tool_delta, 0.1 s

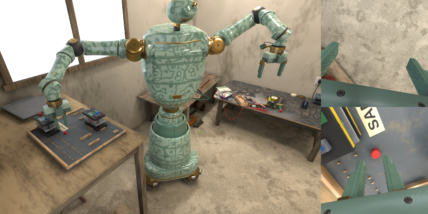R -494 564 789, 0 100 1, 77 -1 64, 28. L 587 376 987, 0 100 0, 98 0 20, 110. Base. Camera 629, 0 50 86, 100 0 0

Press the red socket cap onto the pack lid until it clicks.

R500500506501500500500 L500501500 B500500500
